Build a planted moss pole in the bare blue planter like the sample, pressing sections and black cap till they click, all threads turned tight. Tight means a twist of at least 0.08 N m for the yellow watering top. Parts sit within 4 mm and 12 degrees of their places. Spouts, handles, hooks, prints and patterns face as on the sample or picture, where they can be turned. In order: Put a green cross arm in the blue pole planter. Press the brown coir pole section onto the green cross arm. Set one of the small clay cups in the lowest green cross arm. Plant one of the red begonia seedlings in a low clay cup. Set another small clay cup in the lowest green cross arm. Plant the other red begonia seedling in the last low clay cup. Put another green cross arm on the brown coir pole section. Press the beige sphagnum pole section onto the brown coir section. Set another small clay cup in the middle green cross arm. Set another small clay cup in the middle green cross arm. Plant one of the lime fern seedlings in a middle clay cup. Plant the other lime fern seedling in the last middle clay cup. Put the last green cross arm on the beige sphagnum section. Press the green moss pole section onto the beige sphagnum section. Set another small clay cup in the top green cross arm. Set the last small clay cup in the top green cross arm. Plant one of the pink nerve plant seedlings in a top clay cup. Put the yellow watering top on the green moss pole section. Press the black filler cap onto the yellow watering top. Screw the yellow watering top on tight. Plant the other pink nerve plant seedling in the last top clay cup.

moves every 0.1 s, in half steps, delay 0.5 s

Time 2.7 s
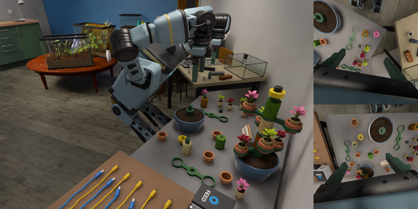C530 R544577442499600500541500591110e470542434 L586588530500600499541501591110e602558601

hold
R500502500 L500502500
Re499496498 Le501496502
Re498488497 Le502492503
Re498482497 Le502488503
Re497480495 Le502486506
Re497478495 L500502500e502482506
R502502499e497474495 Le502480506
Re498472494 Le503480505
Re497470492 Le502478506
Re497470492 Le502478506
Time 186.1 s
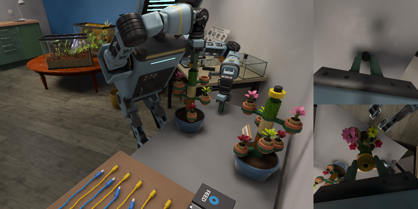C530 R544577474500600501492499600047e478528436 L603666513500600500563500577024e627586582

R499500498500600500500e503504498
R502500499500600500500e501500502
R500500500500602500500e499496503
R499500498500602500500e497492507
R499500498500592500500
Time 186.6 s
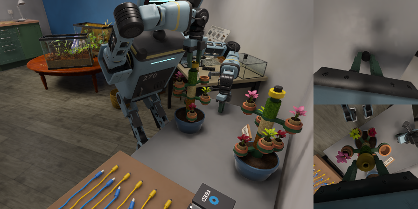C530 R544577474500600501585500553047e475521441 L603666513500600500563500577024e627586582

R500500500500554500500
R500500500500518500500
hold
hold
R499500498500500500511
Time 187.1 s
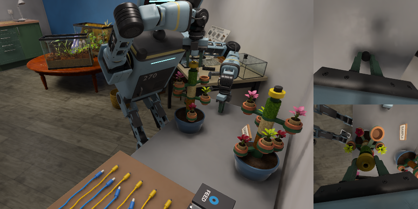C530 R544577474500600501593501462047e475521441 L603666513500600500563500577024e627586582

Re501506494
hold
hold
R501500502500490500500e506514488
R501500502500450500500e517540469
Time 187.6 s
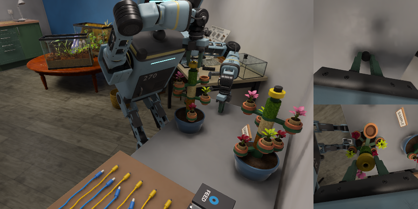C530 R544577474499600501581501441047e475519442 L603666513500600500563500577024e627586582

R502500499500410500500 L500502500
R502500499500392500500
R500500500500390500500
R498500501500388500500e515534483
R500500500500388500500
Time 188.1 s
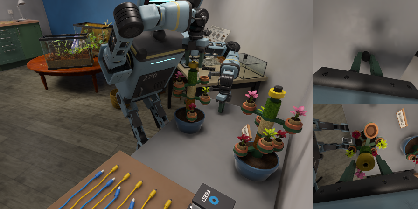C530 R544577474499600501582501443058e475521441 L603666513500600500563500577024e627586582

R500500500500390500500
R500502500500390500500e518532490
R501500502500388500500
R501500502500388500500
R500500500500390500500e515528494
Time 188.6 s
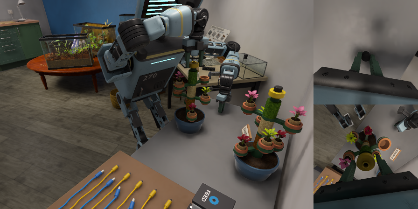C530 R544577474500600501590500544058e480533433 L603666513500600500563500577024e627586582

R500500500500390500500
R498500501500390500500
R500502500499390498500
R500500500499392498500e513526498
R500500500500394500500e501498502
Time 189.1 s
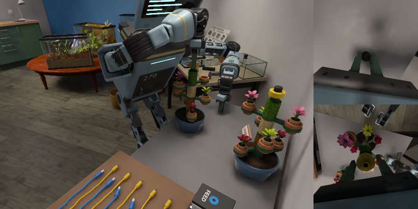C530 R544577474500600501508499600058e485542430 L603666513500600500563500577024e627586582

R500500500498394501500
R500500500500394500500e503504501
R500502500500394500500e500500500
R502500499500394500500e496492501
R500500500500394500500
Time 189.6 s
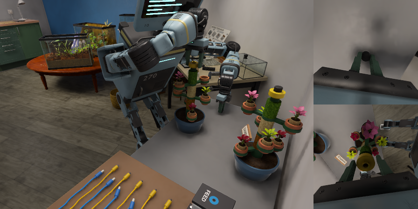C530 R544577474500600501419499559058e489550429 L603666513500600500563500577024e627586582

R500500500500396500500e497496499
R500500500499426498500
R500498500499468498500
R500500500
R500500500500500500488
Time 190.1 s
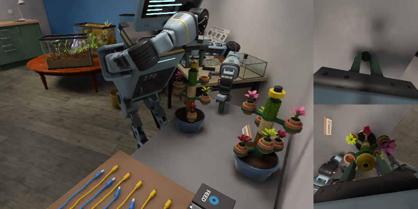C530 R544577474499600501407500464058e489549429 L603666513500600500563500577024e627586582

hold
R500500500500502500500e496492501
R500500500500534500500e487476502
R500500500500578500500e481466504
R500500500500604500500
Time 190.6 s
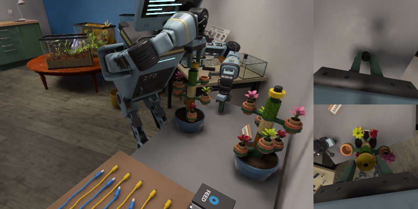C530 R544577474500600500430500428055e489549429 L603666513500600500563500577024e627586582

R500500500501610502500e486468507
R500500500501610502500
R500500500500612500500e481466508
R499500498500612500500
R499500498500610500500e484466511
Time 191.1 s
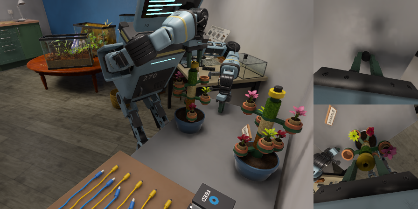C530 R544577474500600500413500450047e486545430 L603666513500600500563500577024e627586582

R502500499500610500500
R500502500500612500500e485464517
R500502500500612500500
R500502500500610500500e483462521
R501502497500610500500
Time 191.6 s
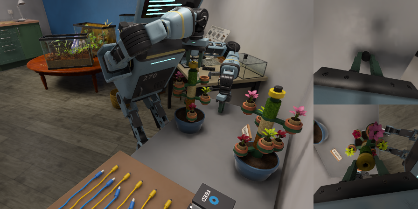C530 R544577474500600501418499558047e482537432 L603666513500600500563500577024e627586582

R501502497500610500500e487464526
R499500498500608500500
R500500500500604500500e495484513
R500500500500602500500e502496503
R502500499500600500500e503502498
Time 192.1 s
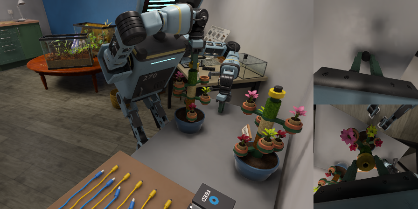C530 R544577474500600501508499600047e478527436 L603666513500600500563500577024e627586582

R500500500500600500500e503504498
R500500500500602500500e500502500
R499500498500602500500e500502500
R500500500500606500500
R500502500500600500500
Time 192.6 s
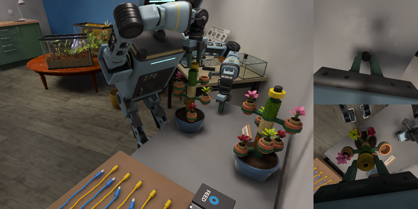C530 R544577474500600501583500556047e475521441 L603666513500600500563500577024e627586582

R500500500500562500500
hold
hold
R502500499500500500515
hold
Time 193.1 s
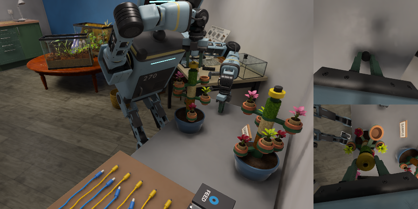C530 R544577474499600500590501457048e475521441 L603666513500600500564500577024e627586582

hold
hold
hold
hold
R493474493e494506487 L500472500
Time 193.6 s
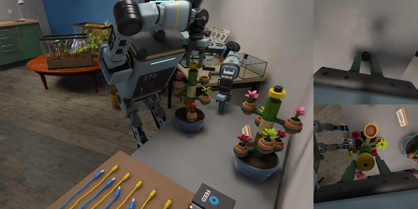C530 R544577474499600501581501441054e475519443 L603666513500600500563500577024e627586582

R485452481e488518472 L498440497
R466464451e472540446 L492416491
R449492423e452552431 L484406487
R443518411 L476400480
R443536413 L470400474e506462469
R447552420500500500500 L467404474e505460462
R450564425 L466406472e503460454
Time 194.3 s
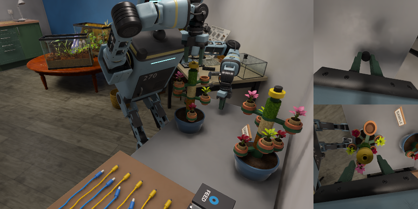C530 R543572472499600501581501442062e473520440 L603660513500600500563500577024e627584583

R454572430 L463408467e502460447
R457576435 L460408467e497454443
R460582438 L459410465
R462584441499500498500 L458410464
R464586447 L456412465502500499500
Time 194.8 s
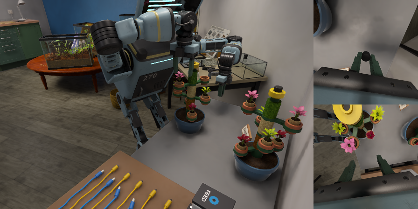C530 R527580449500600501581501441062e457533424 L595631507500600500563500577024e628575578

R468582454 L455414463
R475568464 L454414461e475444439
R483552473e481522496 L453414460e470440443
R491528487 L451414461e465442442
L450416459e460446442
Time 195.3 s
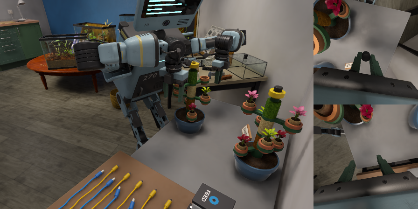C530 R516602432500600501581500441062e442547416 L584606497499600500564500577024e627563562

R500500500 L450420459e457450445
L449420458e451450446
L447424454499500498500e446450447
L448434456e443456449
L456464465e457472462
